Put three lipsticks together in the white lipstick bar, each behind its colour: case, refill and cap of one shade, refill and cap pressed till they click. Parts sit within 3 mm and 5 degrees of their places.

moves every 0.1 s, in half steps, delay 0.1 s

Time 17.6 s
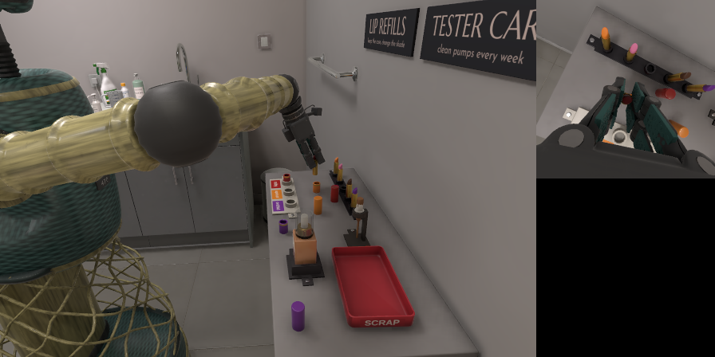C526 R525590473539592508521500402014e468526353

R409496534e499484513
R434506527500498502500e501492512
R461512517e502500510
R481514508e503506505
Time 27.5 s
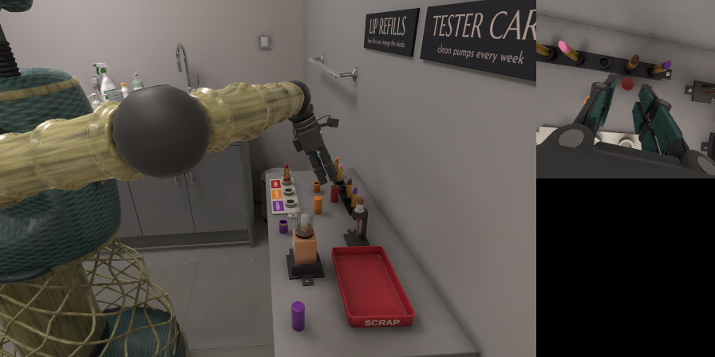C526 R538594451538592496490500401035e466527344

R504506499
hold
R500500500
hold
hold
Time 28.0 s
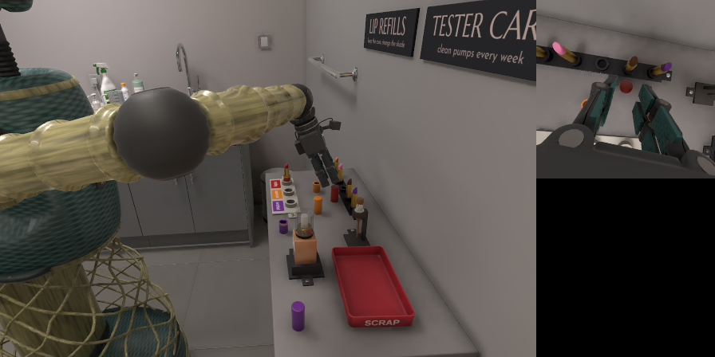C526 R538595450539592496490500401035e466528344

R504510501
R508522500
R510532500e507522505
R514534499e507526505
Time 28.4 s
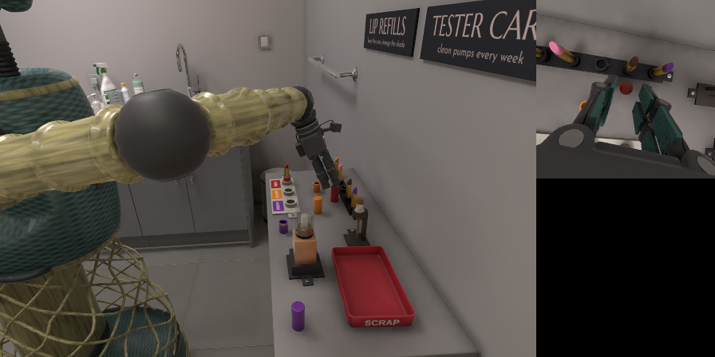C526 R539598450538592496490500401035e467530344

R514532497e505518503
R510528498e505516505
R506518499
R502510500
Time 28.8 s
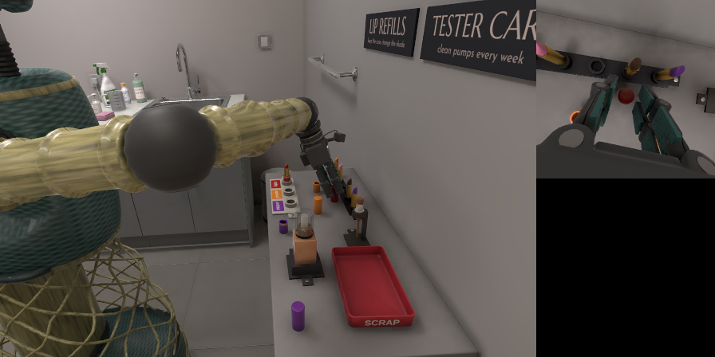C526 R542605450538592496490500401035e468534345

R502502500
hold
R500498500500502500465
hold
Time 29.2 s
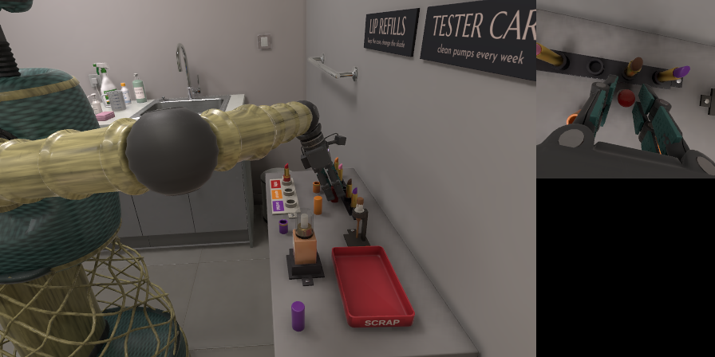C526 R542606450538592496490500401034e468534345

hold
hold
hold
hold
R497482505500498500500
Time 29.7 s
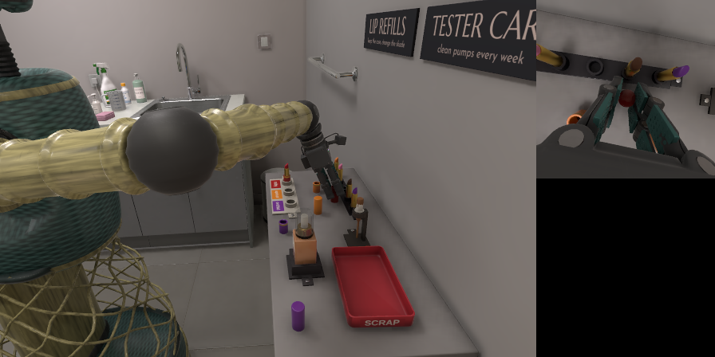C526 R542606450538592496489500401020e468534345

R488464511500496500500e496480501
R467450528500492500500e497476505
R446448544500488500500e496470509
R435450557500486500500e498468519
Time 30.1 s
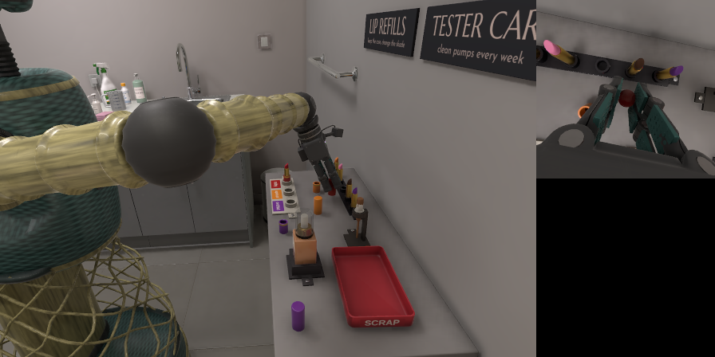C526 R537598454539592498494500400020e467528346

R428454563498484500500e498470521
R426462565498484500500e502474526
R428464565500484502500e502476528
R431470560500484502500e502478528
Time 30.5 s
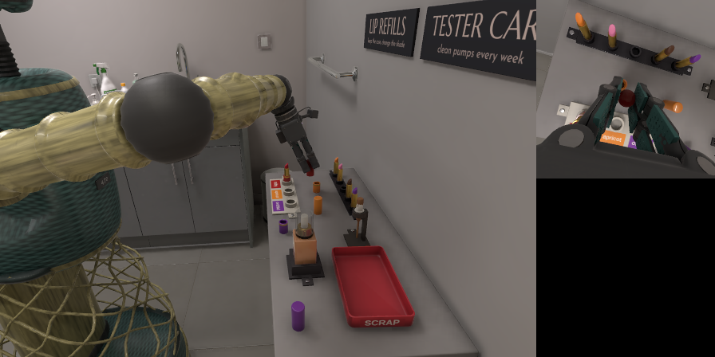C526 R522588467539592502505500400020e467522352

R436476555500486500500e502482528
R454484541500492500500e501486522
R473494524500496502500e501494514
R486502513e502500508
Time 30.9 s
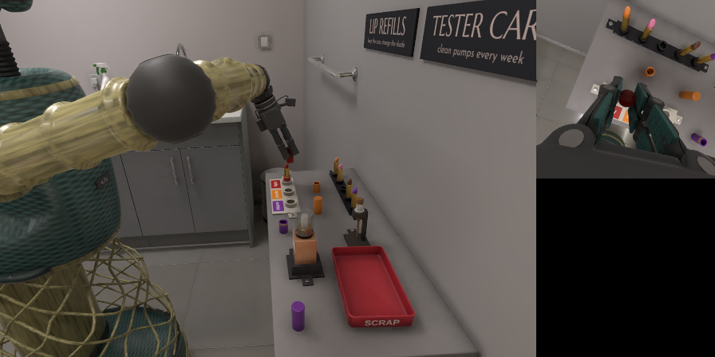C526 R510584478539592505514500401020e467519357

R495504505e502504502
hold
R500500500
hold
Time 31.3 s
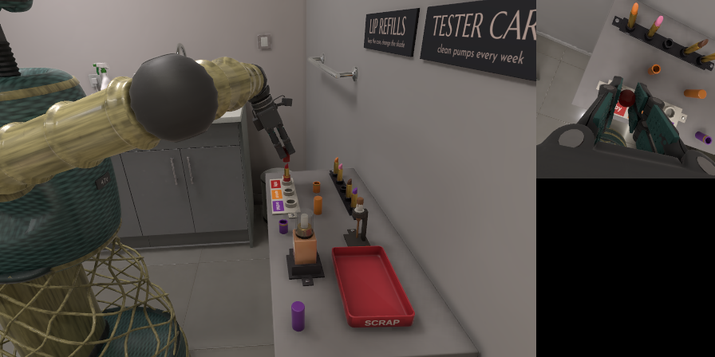C526 R509584479538592505514500401020e468520357

hold
R500504500
R500510500
R500518500
R498522500
R498524500
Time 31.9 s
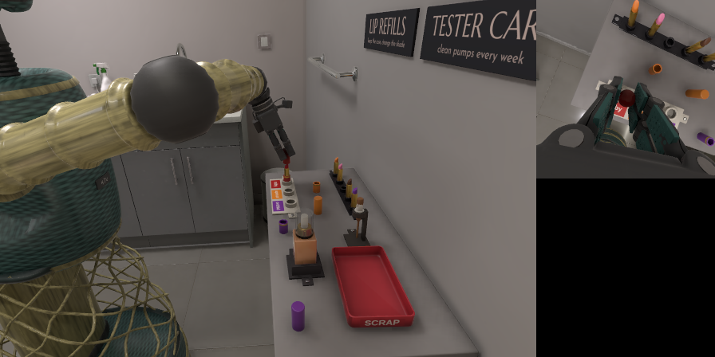C526 R509587479538592505514500401020e468521357

R498524500e504516499
R500526502e506520499
R500528500e506520501
R500526500
